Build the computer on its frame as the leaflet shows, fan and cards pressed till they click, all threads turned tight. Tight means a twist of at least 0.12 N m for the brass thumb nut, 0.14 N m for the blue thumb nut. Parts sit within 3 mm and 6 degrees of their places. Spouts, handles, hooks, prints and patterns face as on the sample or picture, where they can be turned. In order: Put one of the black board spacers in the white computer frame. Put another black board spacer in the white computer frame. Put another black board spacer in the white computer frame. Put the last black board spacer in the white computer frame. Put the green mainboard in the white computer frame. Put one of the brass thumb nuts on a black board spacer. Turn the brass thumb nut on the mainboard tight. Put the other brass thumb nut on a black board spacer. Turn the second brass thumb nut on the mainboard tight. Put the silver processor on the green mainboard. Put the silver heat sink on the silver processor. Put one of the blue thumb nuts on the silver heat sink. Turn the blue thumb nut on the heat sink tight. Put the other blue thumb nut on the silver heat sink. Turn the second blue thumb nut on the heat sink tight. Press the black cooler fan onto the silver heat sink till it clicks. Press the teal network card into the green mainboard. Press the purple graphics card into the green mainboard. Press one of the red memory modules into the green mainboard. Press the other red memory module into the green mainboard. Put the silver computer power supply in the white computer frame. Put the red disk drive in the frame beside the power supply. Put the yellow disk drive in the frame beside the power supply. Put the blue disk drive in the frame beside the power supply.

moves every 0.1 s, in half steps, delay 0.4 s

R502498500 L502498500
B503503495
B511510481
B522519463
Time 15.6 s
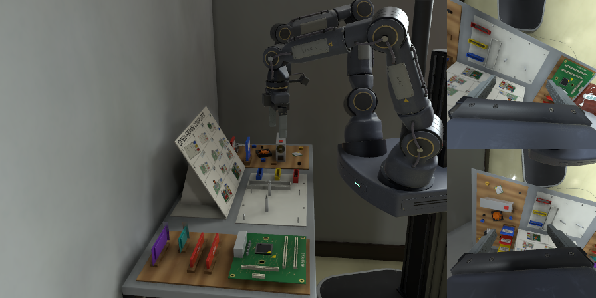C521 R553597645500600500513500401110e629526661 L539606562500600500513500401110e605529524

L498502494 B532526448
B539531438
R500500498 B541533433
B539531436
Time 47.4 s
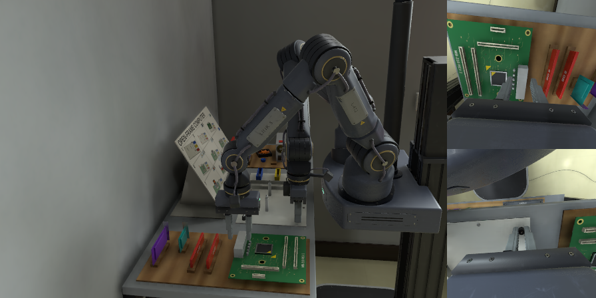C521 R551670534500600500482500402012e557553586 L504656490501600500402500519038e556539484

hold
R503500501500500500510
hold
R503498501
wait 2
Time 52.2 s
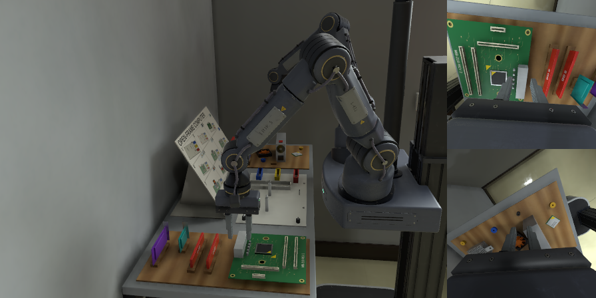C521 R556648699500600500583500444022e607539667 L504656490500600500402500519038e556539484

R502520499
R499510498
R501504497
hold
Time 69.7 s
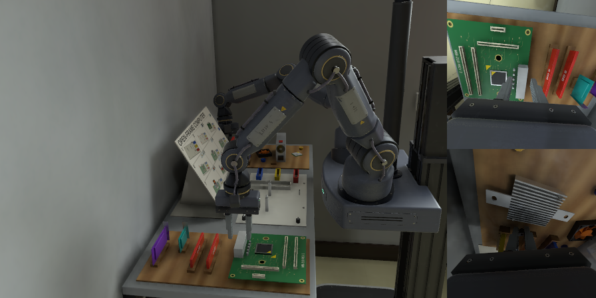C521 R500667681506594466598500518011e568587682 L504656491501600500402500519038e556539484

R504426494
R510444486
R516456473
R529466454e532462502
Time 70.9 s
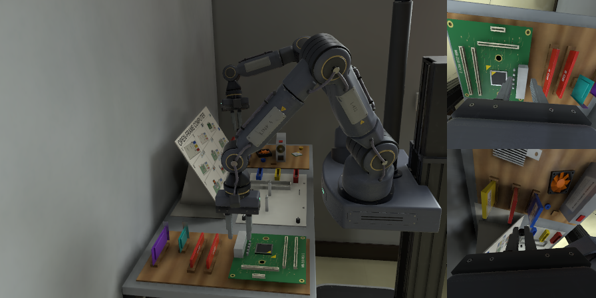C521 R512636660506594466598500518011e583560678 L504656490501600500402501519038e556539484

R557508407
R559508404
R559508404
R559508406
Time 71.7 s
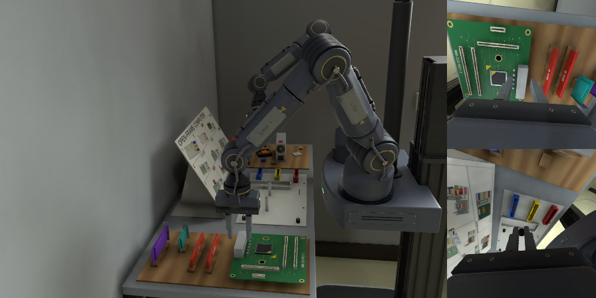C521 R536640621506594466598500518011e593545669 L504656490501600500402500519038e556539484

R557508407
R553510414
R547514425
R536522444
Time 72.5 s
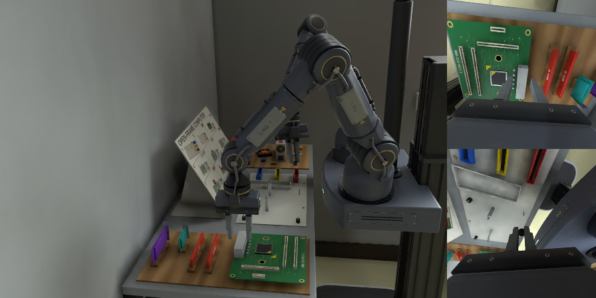C521 R558645585506594466598500518011e585539657 L504656490501600500402500519038e556539484

R501550502
R501544502
R503532501
R503520501
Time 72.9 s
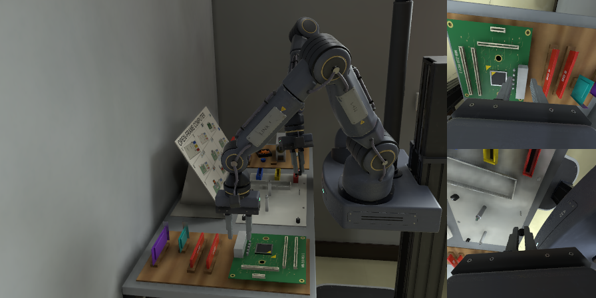C521 R560653581506594466598500518011e576541652 L504656490500600500402500519038e556539484

R503512501
hold
hold
hold
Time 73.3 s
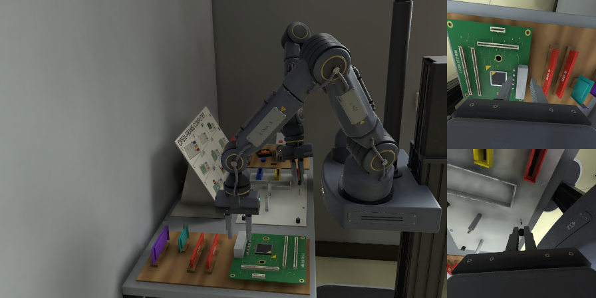C521 R560661581506594466598500518011e568544648 L504656490501600500402500519038e556539484

hold
hold
R501500502
hold
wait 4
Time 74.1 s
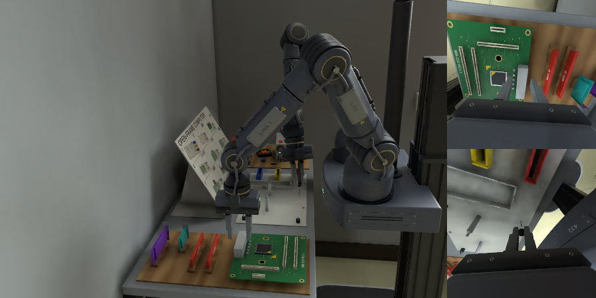C521 R560662582506594466598500518011e567544647 L504656490501600500402500519038e556539484

hold
R502508499
R501518497
R501524497
R502524499
R503516501
R503510501
hold
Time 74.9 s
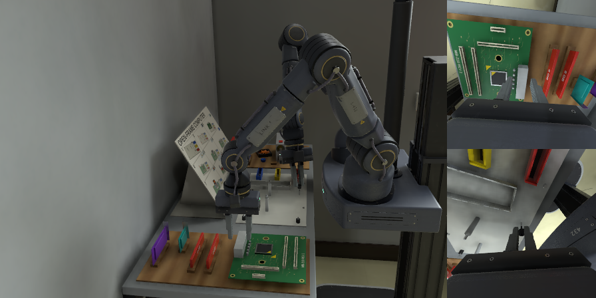C521 R560665581506594466598500518011e565545646 L504656490501600500402500519038e556539484

hold
hold
R503506501
R503514501
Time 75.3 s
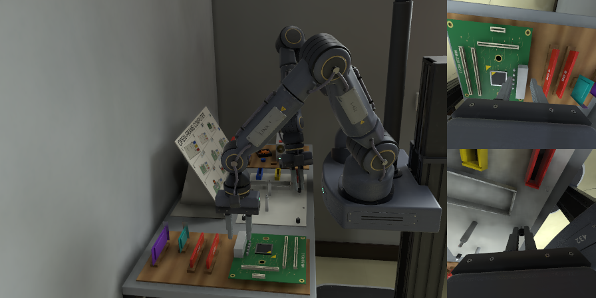C521 R560668581506594466598500518011e562547642 L504656490501600500402500519038e556539484

R500514500
R500510500500500500510
hold
hold
hold
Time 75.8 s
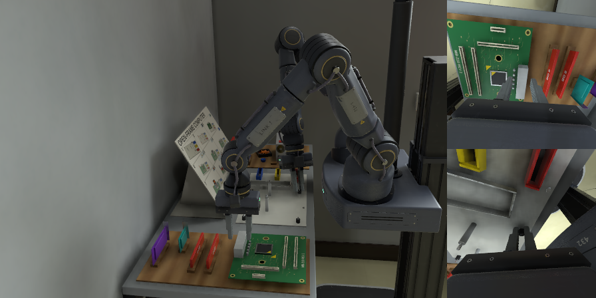C521 R560670581506594466598500518011e560547641 L504656490501600500402500519038e556539484

hold
hold
hold
hold
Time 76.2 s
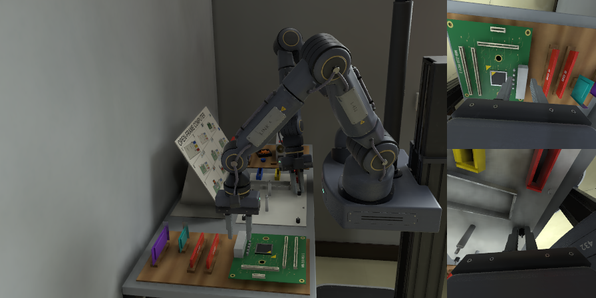C521 R560671581506594466598500518020e559548640 L504656490500600500402500519038e556539484

R501490504 L501506502
R501476508 L501514502499502503500
R500462513 L501526502
R500450513 L501532502
R501438508 L501530502
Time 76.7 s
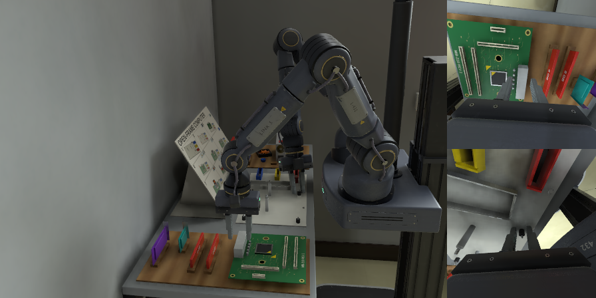C521 R560671581506594466598500518021e559548640 L504656490500600500402500519038e556539484

R501432504 L500520500
R500440506 L503512501
R493454517500498500500 L503506501500500500462
R481462538503498501500 L503502501
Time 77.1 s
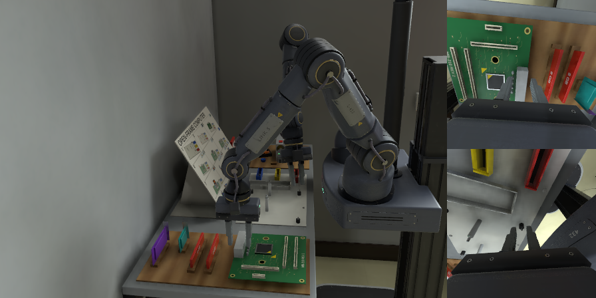C521 R559662583506594466598500518021e566546648 L503662491500600500402500520038e553541484

R472464560504496501508
R462468582504496501500
R458476594507496502500
R454484600507496502500
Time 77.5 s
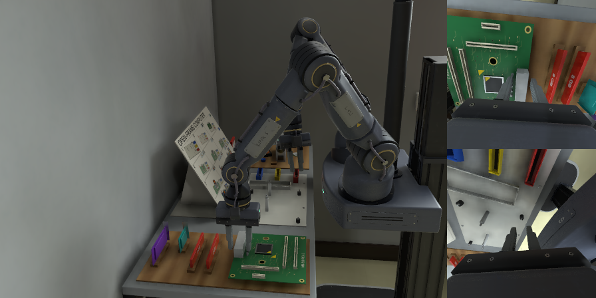C521 R558651586506594467598500519021e578541655 L503664491500600500402500520038e551543484

R452488603509494501500e526510527
R451490605509494501500
R450492603509494503500
R450494603509496503500
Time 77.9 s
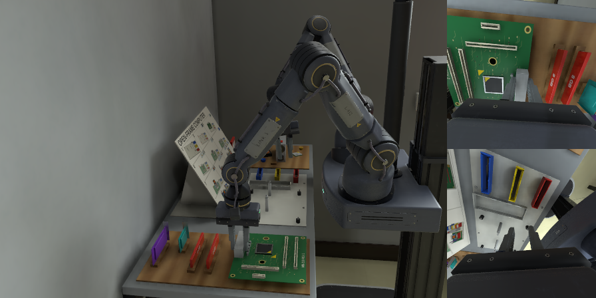C521 R550645603506595471598500521029e590540662 L503664491500600500402500520023e550543484

R451496605509496503500
R451496605508496504500
R452496603507494502500
R452494603509494501500
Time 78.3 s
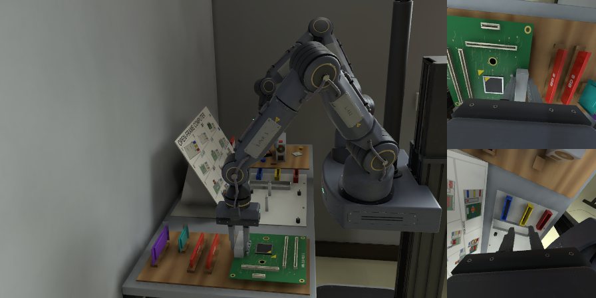C521 R539643625506597476597500525029e594542667 L503664491500600500402500520023e551543484

R451494605509496503500
R450494603509496503500
R450496603509496503500
R449496599508494504500
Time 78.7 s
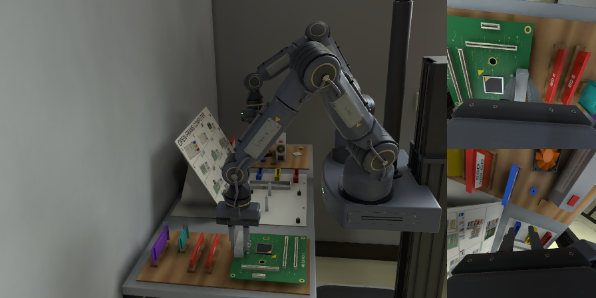C521 R529642647505598482596500529029e594546671 L503664491500600500402500520023e551543484

R450494603508494504500e469544521
R450496603509496503500e465548520
R450500603509496503500
R450508601508496504500
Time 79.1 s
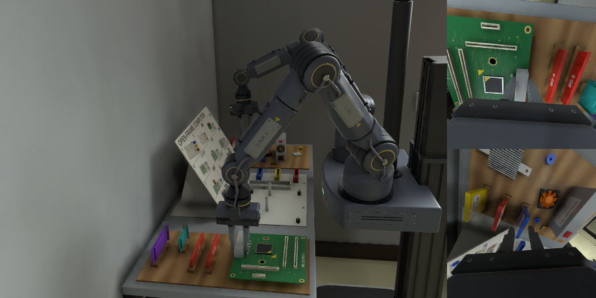C521 R518641669504599488595500532029e589552675 L503664491500600500402500520023e551543484

R451514599508494506500
R454524596508496506500
R459534584508496504500
R467544566507496502500
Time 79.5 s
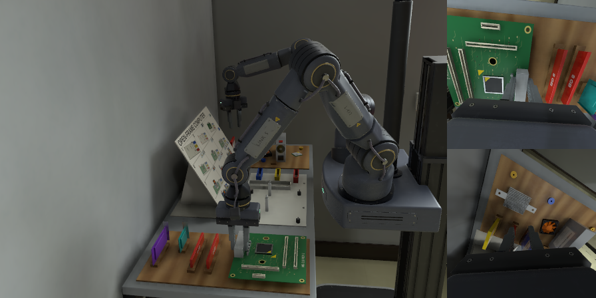C521 R507641690503600493594500535029e582562679 L503664491500600500402500520023e550543484

R477548544
R487552525
R494556513503500503500
R497550505
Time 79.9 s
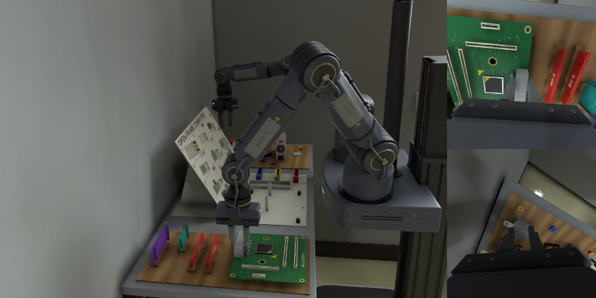C521 R498647709501600497592500538029e571576680 L503664491500600500402500520023e550543484

R500536500
R501524497500500500500
R501512497
hold
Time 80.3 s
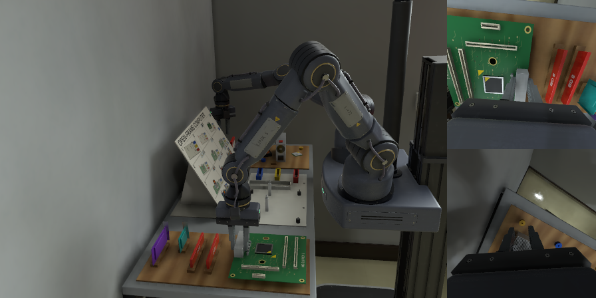C521 R495658715500600499592501539029e565586680 L503664491500600500402500520023e551543484

hold
hold
R502498499
hold
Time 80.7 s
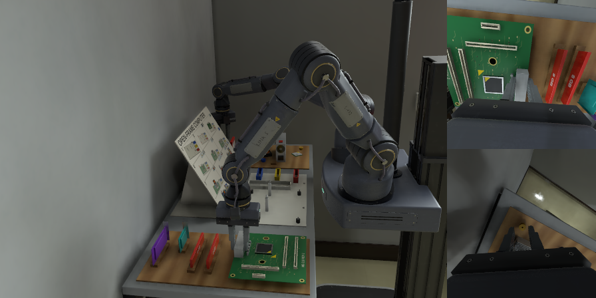C521 R495663715500600499592500539029e564589680 L503664491500600500402500520023e551543484

L502488499
L502476499
L503462501
L502454506
L506452517
L511456532
L517462556
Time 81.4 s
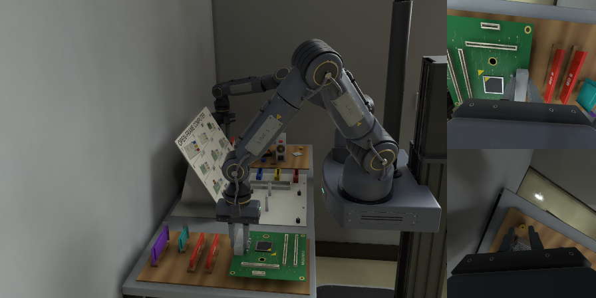C521 R495663715500600499592500539029e564589680 L503662491499600500402499520023e552542484

L522466579
L525474593
L528478602
L529480606
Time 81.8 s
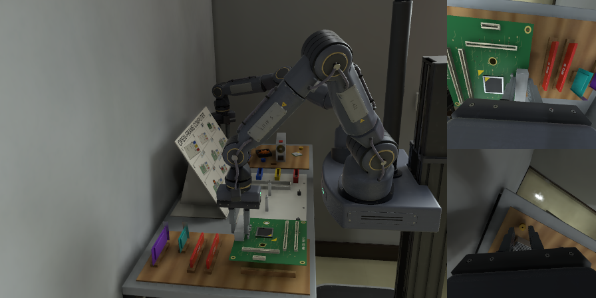C521 R495663715500600499592500539029e564589680 L505653496499600500402499520023e558537486

L529482606
L528482602
L528482602
L529486598
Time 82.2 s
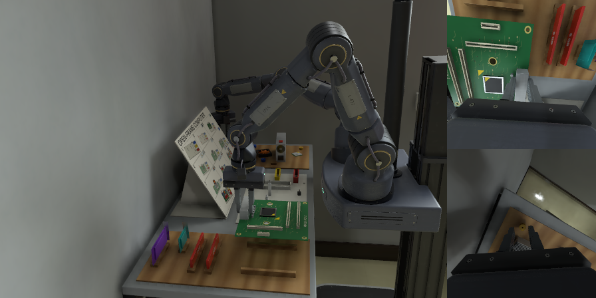C521 R495663715500600499592500539029e564589680 L510648516499600500402499519023e560534491

L526492590
L519502570
L514512548
L508518525
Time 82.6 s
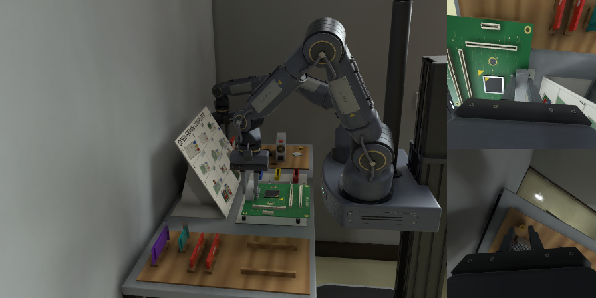C521 R495663715500600499592500539029e564589680 L515645537499600500402499519023e559532499

L504520511
L503516501
L501508497
hold
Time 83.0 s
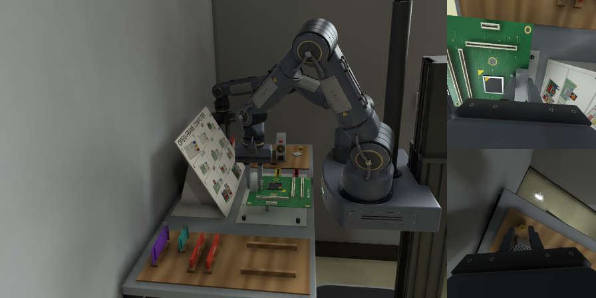C521 R495663715500600499592501539029e564589680 L519646551499600500402499520023e555533507

L503498497501498497500
hold
L501498497499500498500
hold
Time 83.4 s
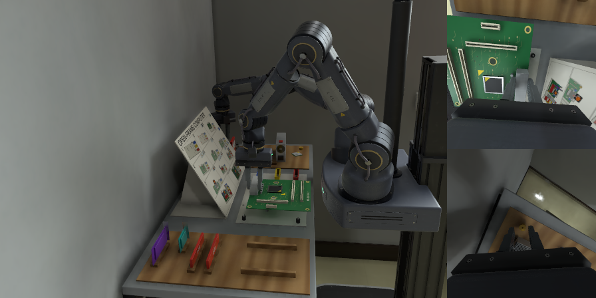C521 R495663715500600499592501539029e564589680 L519650552499600500402499520023e553534509

hold
hold
hold
hold
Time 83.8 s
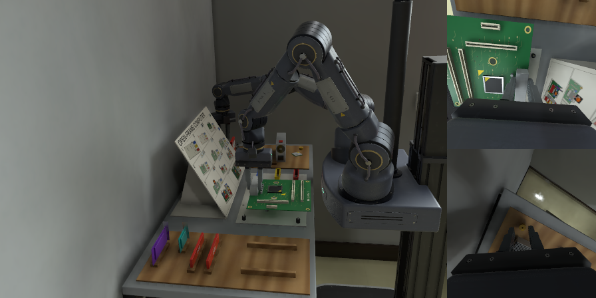C521 R495663715500600499592501539029e564589680 L519650552500600500402500519023e553534509

hold
hold
L503498497
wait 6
L499496509
L496498520
L491498535
L488498546
L489498548
L490498546
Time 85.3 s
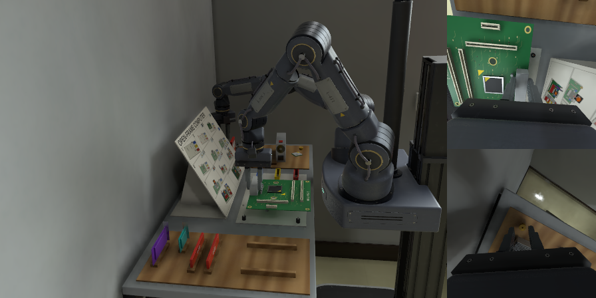C521 R495663715500600499592501539029e564589680 L518650553500600500402500519023e552534510

L492502532
L494506521
L498516507
L503522501
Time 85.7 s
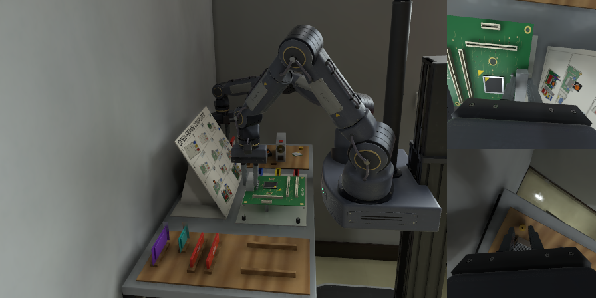C521 R495663715500600499592501539029e564589680 L516650562500600500402500519023e549536515

L503526497
L503524497
L501516497
L501508497
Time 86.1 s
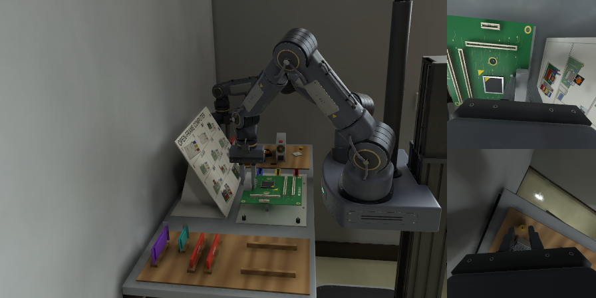C521 R495663715500600499592501539029e564589680 L514653566500600500402500519023e546539520

L501502497
hold
hold
hold
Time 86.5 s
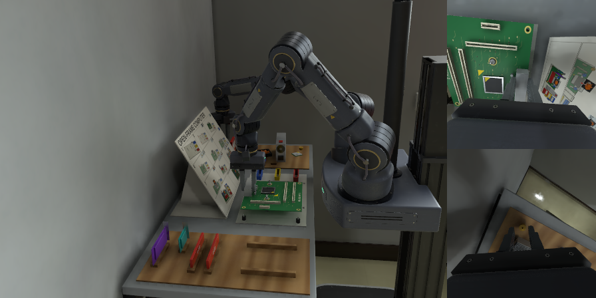C521 R495663715500600499592501539029e564589680 L514658566500600500402500519023e543541522

L502502499
L502510499
L501518497
L501522497
L503522497
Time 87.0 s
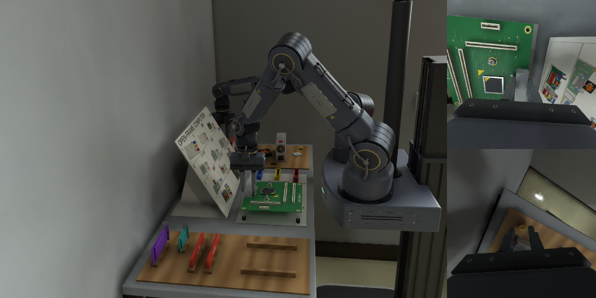C521 R495663715500600499592501539029e564589680 L514659566500600500402500519023e543541522

L504518499
L502510499
L501506497
L501500497
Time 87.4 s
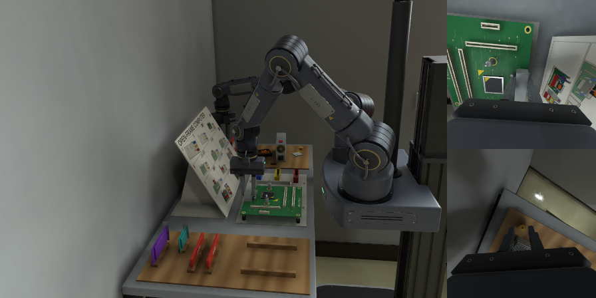C521 R495663715500600499592501539029e564589680 L514663566500600500402500519023e541543524

hold
hold
L503500497500500500510
L503498497
hold
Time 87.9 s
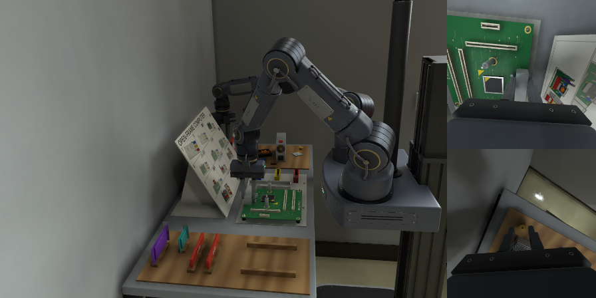C521 R495663715500600499592501539029e564589680 L514665566500600500402500519023e540544525

hold
hold
hold
hold
R504502494 L501488497
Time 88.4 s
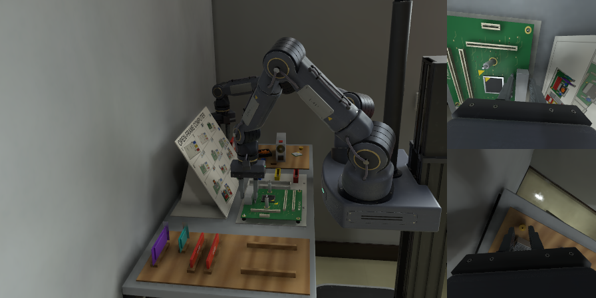C521 R495663715500600499592501539029e564589680 L515665566500600500402500519033e540544525

R508508491502500499500 L501476497
R508518493 L499464496
R504524494 L495460491502500499494
R503524497 L483458476
R503516497 L470462462
R502510499 L455468441
R502506499500500500494 L444474428500500500496
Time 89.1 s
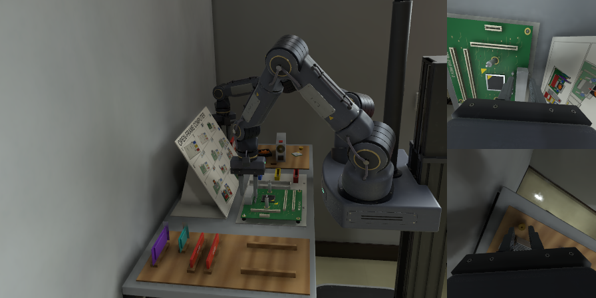C521 R496665714500600500592500539029e565589681 L515661566500600500402500519033e542542523

R501502497 L434478417
L431482415
L431482414
L433482415
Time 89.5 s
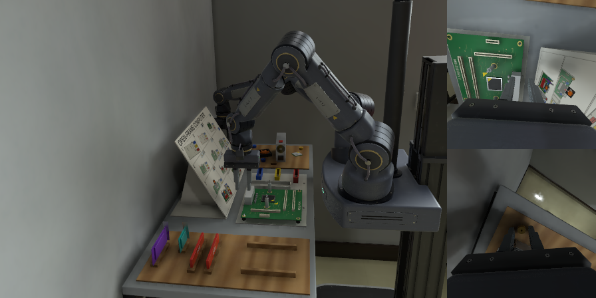C521 R496670714500600500592500539029e565591681 L509654559500600501402500519027e544540515

R502498499500500500494 L433482415
L431484415
R501498497500500500494 L431484414
L434484417
